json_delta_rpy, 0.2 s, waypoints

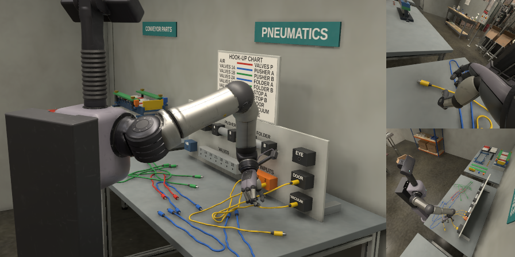R 405 -347 935, 3 -44 -90, -100 -9 1, 18, tips 14 18 90, 14 60 91, 5 36 62, -8 34 55. Base. Camera -835 -832 1488, 84 50 -23, 51 -86 1

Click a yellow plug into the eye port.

{"arm": {"position": {"x": 15.5, "y": -21.6, "z": -28.0}, "rotation": {"roll": -3.3, "pitch": -0.5, "yaw": -1.2}, "grip": 0.21, "thumb": {"thumb_x": 0.2, "thumb_y": 0.3, "thumb_z": 0.0}, "index": {"index_x": -0.1, "index_y": -1.3, "index_z": -0.1}, "middle": {"middle_x": -0.3, "middle_y": 0.1, "middle_z": -0.7}, "ring": {"ring_x": 0.0, "ring_y": 0.0, "ring_z": 0.1}}}
